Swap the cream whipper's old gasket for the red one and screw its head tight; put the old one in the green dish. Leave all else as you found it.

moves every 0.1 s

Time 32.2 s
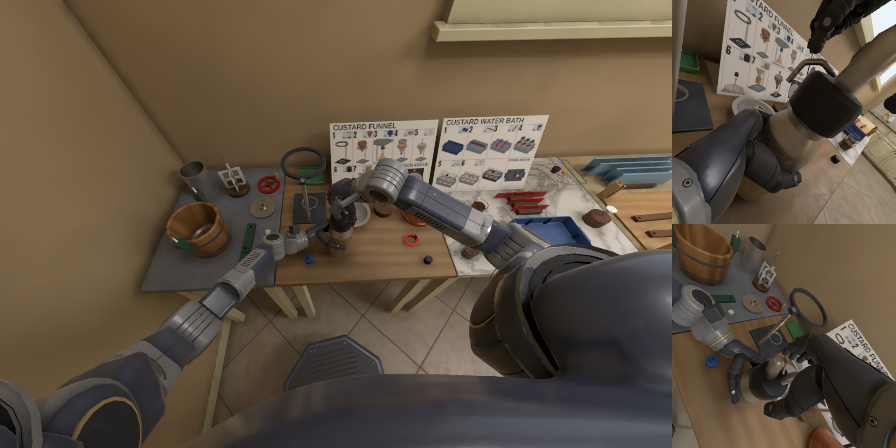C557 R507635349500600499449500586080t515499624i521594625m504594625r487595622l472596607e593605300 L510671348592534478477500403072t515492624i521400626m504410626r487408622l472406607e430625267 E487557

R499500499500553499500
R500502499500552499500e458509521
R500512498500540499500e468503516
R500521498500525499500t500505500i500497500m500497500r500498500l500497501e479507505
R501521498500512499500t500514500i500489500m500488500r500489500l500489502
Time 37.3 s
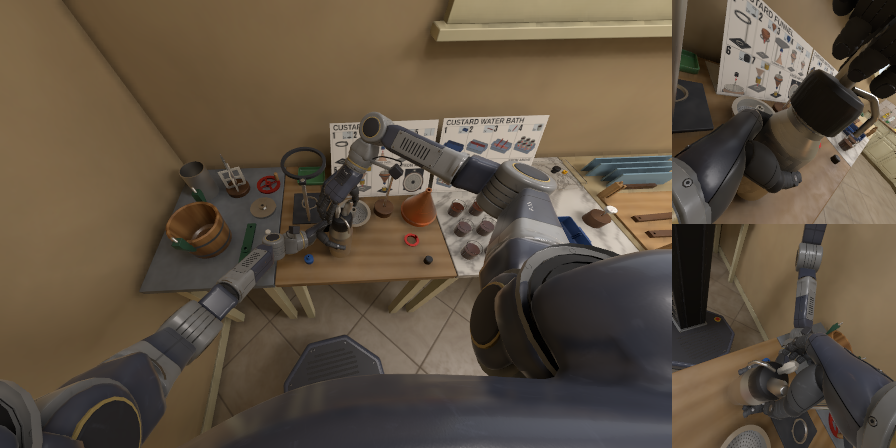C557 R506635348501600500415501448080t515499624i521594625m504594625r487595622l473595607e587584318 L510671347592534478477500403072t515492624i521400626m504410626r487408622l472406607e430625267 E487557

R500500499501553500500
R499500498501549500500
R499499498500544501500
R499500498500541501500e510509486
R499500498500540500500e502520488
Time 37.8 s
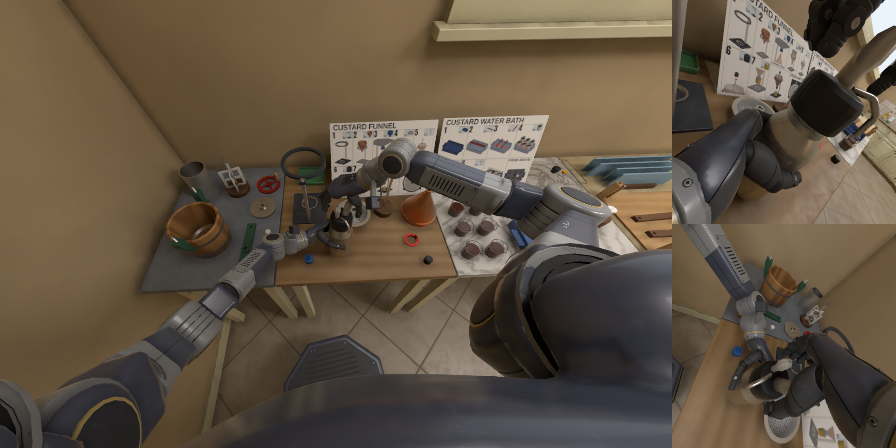C557 R506635348500600500407501536080t515499624i521594625m504594625r487595622l473595607e601586307 L510671348592534478477500403072t515492624i521400626m504410626r487408622l472406607e430625267 E487557

R499499498500541500500
R499499499500543500500
R499500499500545500500
R499500499501548499500
R499500499500551499500
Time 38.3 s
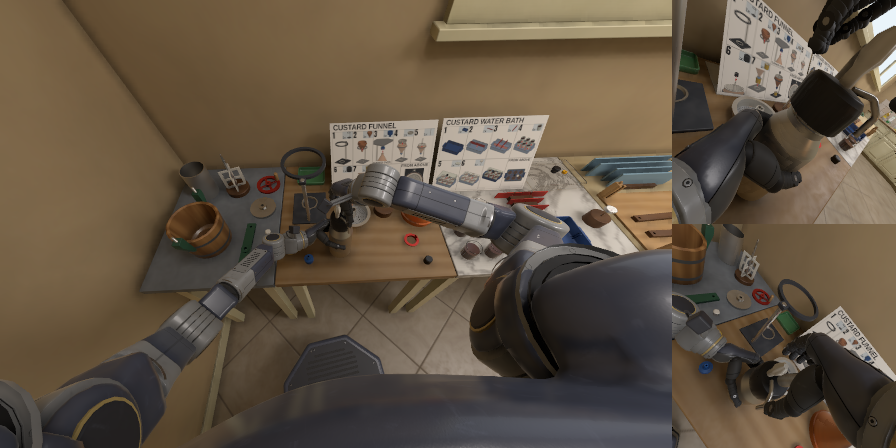C557 R506635348499600500465500594080t515499624i521594625m504594625r487595622l473595607e592598307 L510671348592534478477500403072t515492624i521400626m504410626r487408622l472406607e430625267 E487557

R499503499500548499500e454516519
R499514498500535499500
R500522498500521499500t500508500i500495500m500494500r500495500l500494502
R501520498500510499500t500514500i500488500m500488500r500489500l500488502
R501513498t500513500i500489500m500488500r500489500l500488501
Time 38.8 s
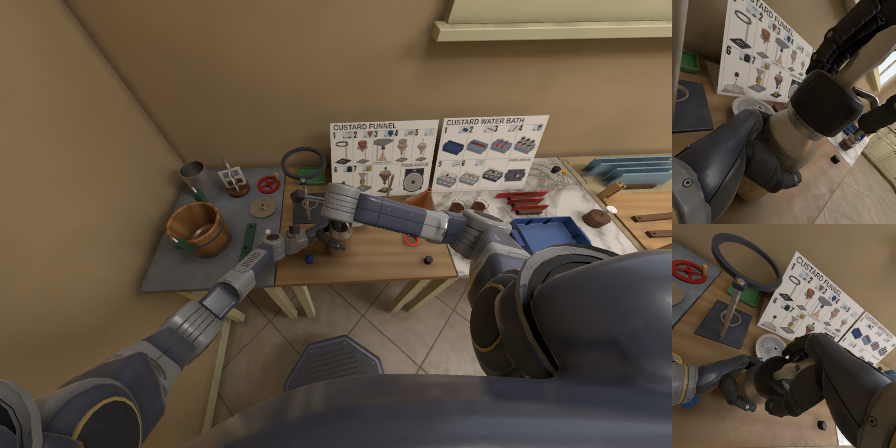C557 R506642348499600500521500598067t515506624i521589626m504588625r487589622l473587610e577606310 L510671347592533478477500403072t515492624i521400626m504410626r487408622l472406607e430625267 E487557

Rt500505500i500489500m500489500r500489500l499492500
Rt501515499i500494500m500498499r500498500l499502499
Rt502538493i499484499m501493499
Rt505556482i499474496m501487497l500504500
R500503498499496499500t505555481i499470495m501484497
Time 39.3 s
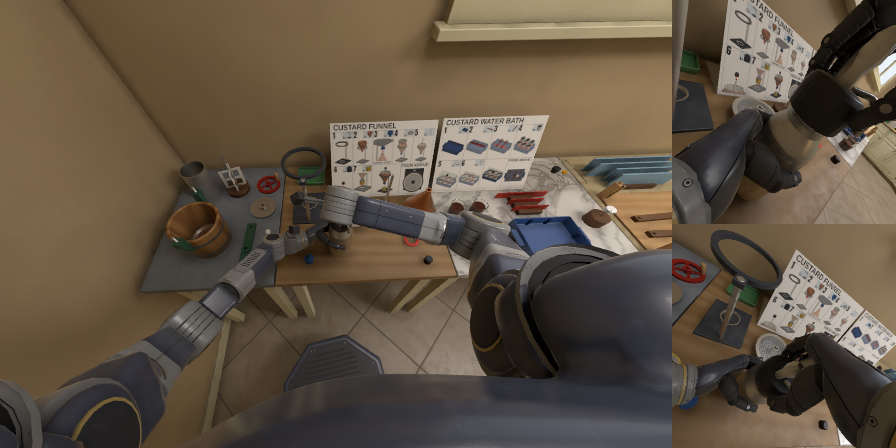C557 R506642348499600501521499598062t515510624i521587625m504587625r487583622l472584609e577607310 L510671348592533478477500403072t515492624i520400626m504410626r487407622l472406607e430625268 E487557

R500503499499483499500t506555479i499467494m500480496r500497500l500497500e517492498
R501503500500470499500i499466494
R501503500500460500500e539482489
R501503499500453500500
R500503499500450500500e537468492
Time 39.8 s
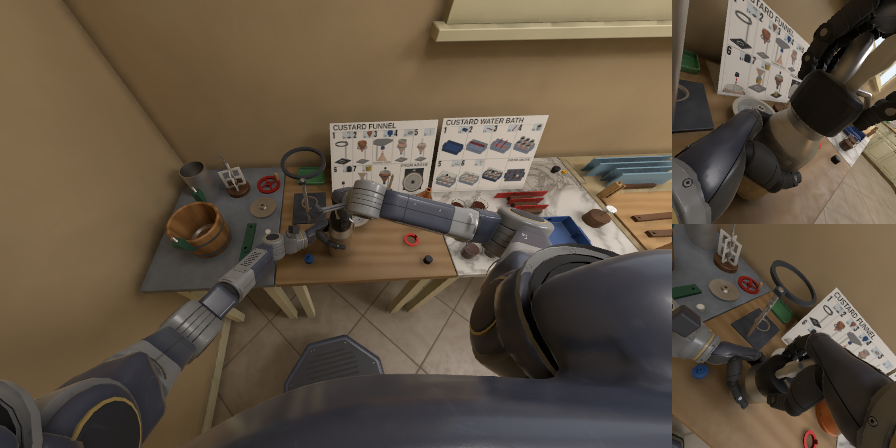C557 R506642349500600500463500593061t516511624i520588625m502587625r487580622l472581609e593598307 L509671348592533479477500403072t515492624i520400626m504410626r487407622l472406607e430625268 E487557

R500504499500451500500
R500504499500457500500
R499503499500462500500
R499503499500464501500
R499504499500465501500t504554479m502481496
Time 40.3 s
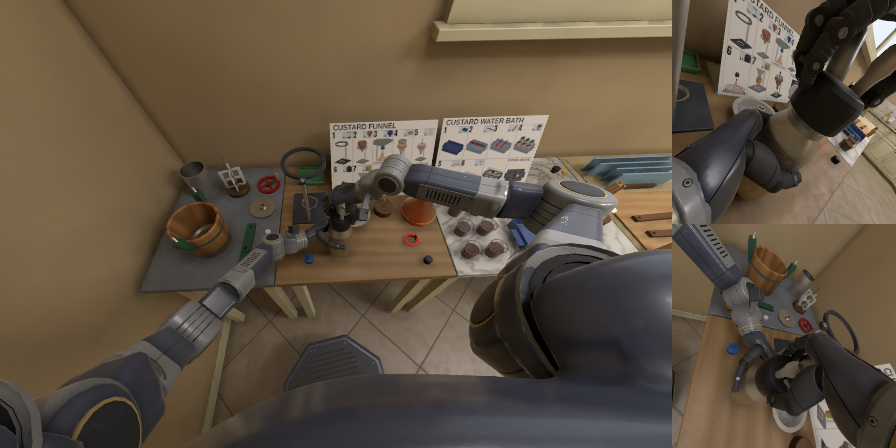C557 R506642349501600500408501539061t516511624i520587625m502586625r487580622l472581609e601581309 L509671348592533479477500403072t515492624i520400626m504410626r487407622l472406607e430625268 E487557

R499503499500464501500
R498503498500460501500
R498503498500454500500
R498503498500451500500e466503524
R498503497499450501500
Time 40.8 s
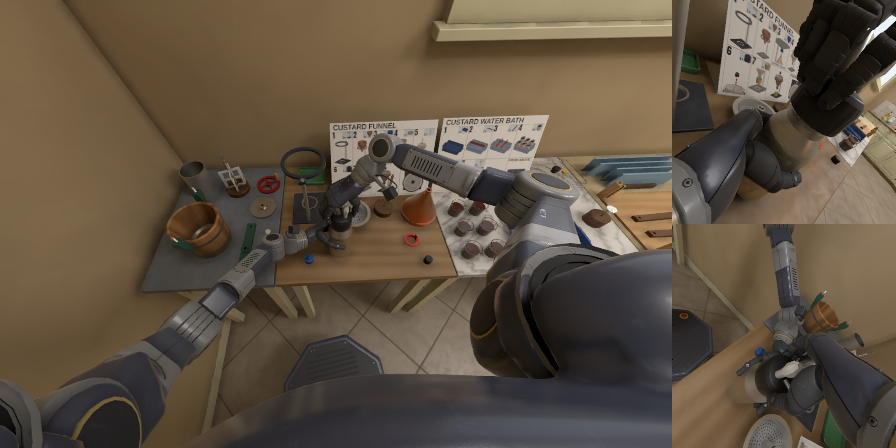C557 R507642349501600501408501462061t516511624i520587625m503586625r487580622l472581609e590583317 L509671348592533479477500403072t515492624i520400626m504410626r487408622l472406607e430626267 E487557

R498503497499449501500t502554479i500466494e455494526
R498503497500449500500t502553481i500468495m502482497
R498503496500454500500t500527495i500484499m501491499
R498503496499462500500t501500500i499500500m499500500e461492514
R499503497499474500500t501499500i499502500m499502500r500502500l500502500
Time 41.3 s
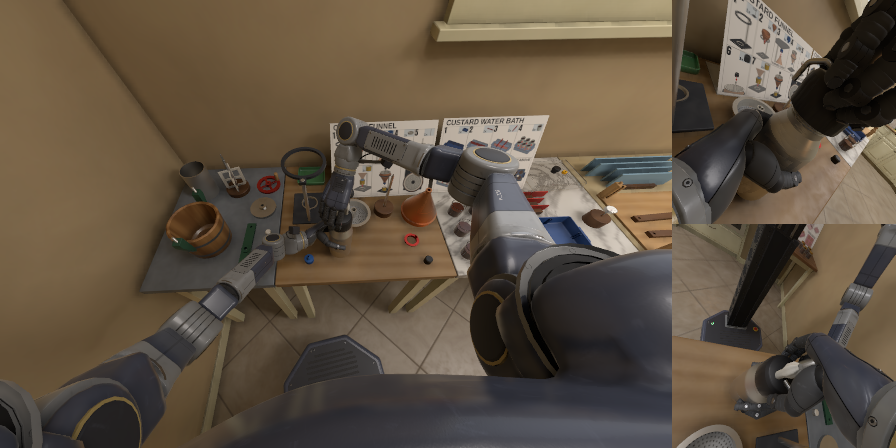C557 R507642349501600501469501405063t516509624i520587625m503586625r487580622l472581609e569579328 L510671347592533479477500403072t515492624i520400626m504410626r487407622l472406607e430626267 E487557

Rt501499500i500504500m500503500r500504500l500504500
R499501497499497501500t500499500i500504500m500504500r500505500l500504500
Rt499492499i500508500m501508500r500509500l501507500
Rt499487499i501510500m501510500r500512500l501509498
Rt498490500i501505500m501506500
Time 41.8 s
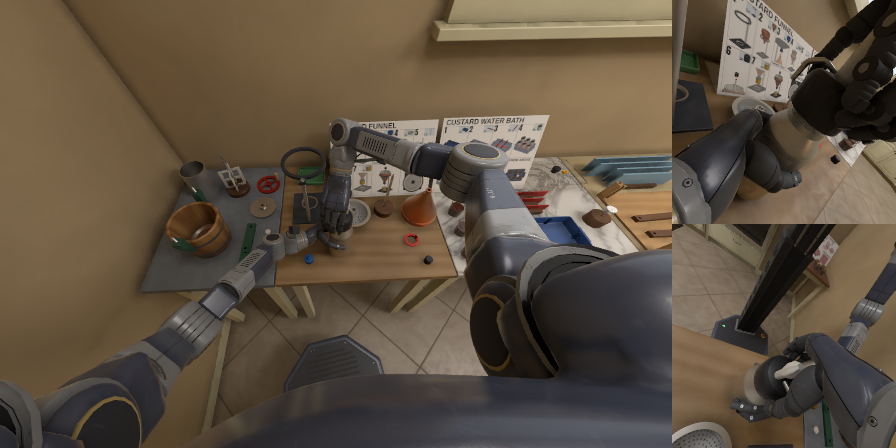C557 R506643348500600500479500402082t516499624i520598625m503596625r487590622l472591608e566578328 L510671347592534478477500403072t515492624i520400626m504410626r487408622l472406607e430626267 E487557

R500497499t499498501i501499500m501500500l500504498
R500493499t499504501i500495500m500497500
R500487499500503500500m500497500
R500479499500510500500t500503500i500498500
R501478499501521500500e522492496
